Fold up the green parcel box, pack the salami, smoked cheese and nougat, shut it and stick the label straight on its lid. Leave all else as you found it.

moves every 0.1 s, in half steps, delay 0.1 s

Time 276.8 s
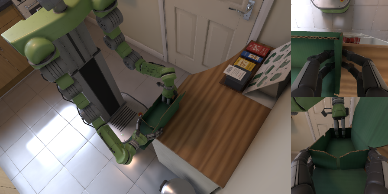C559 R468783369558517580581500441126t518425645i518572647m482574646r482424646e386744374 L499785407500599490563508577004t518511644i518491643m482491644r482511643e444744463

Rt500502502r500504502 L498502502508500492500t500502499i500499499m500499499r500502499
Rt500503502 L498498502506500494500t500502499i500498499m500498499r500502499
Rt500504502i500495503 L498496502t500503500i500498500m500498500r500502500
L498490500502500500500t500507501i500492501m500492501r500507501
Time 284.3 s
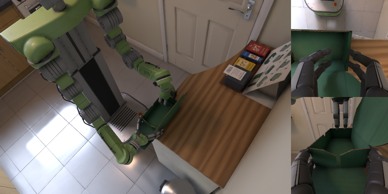C559 R469783369558517580581500441126t518424645i518575646m482577645r482423645e387744374 L498770403506600505563493577043t518529647i518471647m482471646r482528646e446732456

L504574504498500498500
L504574494496498492500
L502558492494500490500
Ri500498501 L500534496496500492500
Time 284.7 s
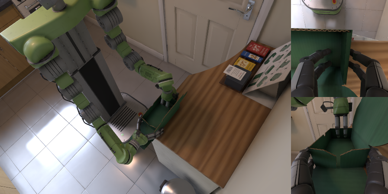C559 R469783369558517580581500441126t518424645i518576646m482577645r482423645e387744374 L500784404508600504563492578043t519529647i518471647m482471646r482528646e445740458

Ri500499500 L498518500
hold
Li500497503
Li500496503
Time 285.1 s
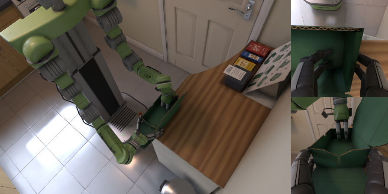C559 R468783369558517580581500441126t518425646i518576645m482577645r482423645e387744374 L499787403511599501562492578039t519529647i518474644m482471646r482529646e444742459

Li500495504
Rt500497497i500504497m500504497r500496497 Li500494504
Rt500490493i500511493m500510494r500490494 Li500494505
Rt500484488i500518488m500515490r500485490 Li500493505
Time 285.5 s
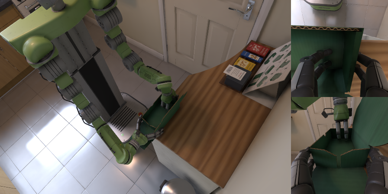C559 R469783369558517580581500441126t518423645i518577644m482578644r482422644e387744374 L499787403510599501562493578039t519529647i518474645m482471646r482529646e444742459

Rt500486491i500514491r500488492 Li500492505
Rt500492495 Li500491504
Ri500502498 Li500490504
Rr500499499 Li500489504
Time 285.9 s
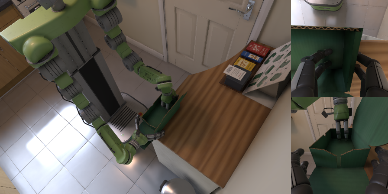C559 R469783369558517580581500441126t518408634i518592634m482592635r482408635e387744374 L500786403510600501562493578039t519529647i518474646m482471646r482529647e444742459

hold
Li500488504
hold
R494498494i500501500 Li500487504
R484494484498504502500 Li500486504
R476492476496508504500
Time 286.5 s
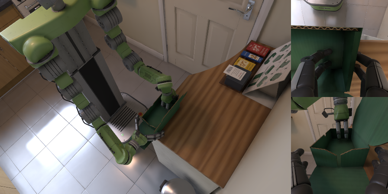C559 R468783368558517580581500441126t518408634i518592634m482592635r482408635e387744374 L500786403510600501563493578040t519529647i518474646m482471646r482529647e444742459

R475494473496508504500 Li500485504
R467488461494504504500
R451478439492502506500 Li500484504
R439476423484498504500
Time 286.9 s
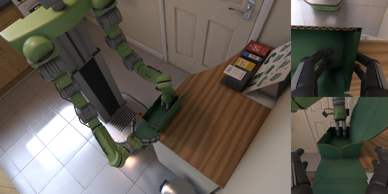C559 R461781360561522576578500437126t518408634i518592635m482592635r482408635e382744374 L500786403510600501563493578040t519529647i518473646m482471646r482529647e444742459

R436482419470490499500 Li500484504
R441490425456482493500 Li500483504
R451496437448478489500
R459502447444476487500 Li500482504
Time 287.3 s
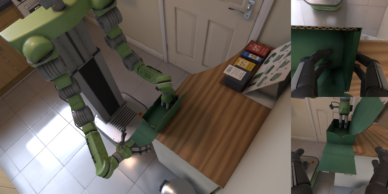C559 R448778344557539573582483445126t518408634i518592635m482592635r482408635e380740367 L500786403510600501563493578040t519529647i518473646m482471646r482529647e444742459

R463506453442476485500
R473506465454480489500 Li500481504
R486504484476490496500
Li500480504
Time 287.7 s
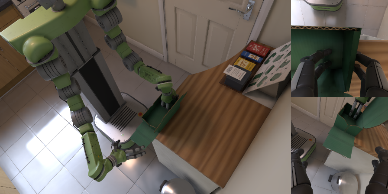C559 R440780335551558563586460468126t518408634i518592635m482592635r482408635e378739366 L500786403510600501563493578040t519529647i518473646m482471646r482529647e444742459

R502500502
hold
R498508494490490492500t500506504i500495503m500496502r500505503 Li500479504
R490526482472472475500t500511508i500489507m500490506r500510507
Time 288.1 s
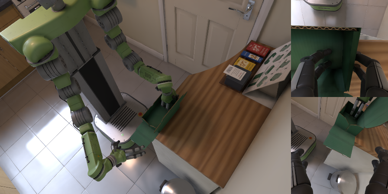C559 R440780335551559563586459469126t518408635i518592635m482592635r482408635e378739366 L500786403510600501563493578041t519529647i518473646m482471646r482529647e444742459

R485540474459458465500t500512508i500488508m500489507r500512508 Li500479504
R483544472453454461500t500510507i500489508m500489508r500511508 Li500479504
R481542472451456461500t500509506i500490507m500490507r500511507 Li500478504
R481542474451456461500t500508503i500489504m500490505r500512504
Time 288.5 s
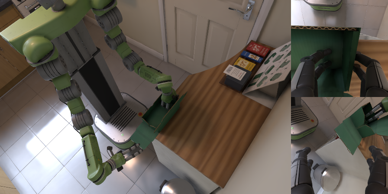C559 R437788329549564559575434510126t518421644i518581643m482581642r482420643e378741363 L500786403510600501563493577041t519529647i518472646m482471646r482529647e444742459

R483542474451454461500t500508502i500486503m500487503r500514503
R483544472451454461500t500507501i500487501m500487502r500512501 Li500477503
R490558484463466471500t500504500i500488500m500489500r500511500
R506582508480484486500t500503500i500489500m500489500r500511500
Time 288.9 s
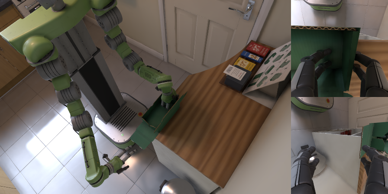C559 R433798323550569552544428554118t518431647i518565647m482566647r482435647e377744362 L500786403510600501563493577041t519529647i518472647m482471646r482529647e444742459

R523576530t500505500i500489500m500489500r500511500 Li500477503
R539540549t500510500i500488500m500489500r500511500 Li500476503
R539488547t500511500i500489500m500489500r500511500
R525440533t500510500i500489500m500489500r500511500e497522538
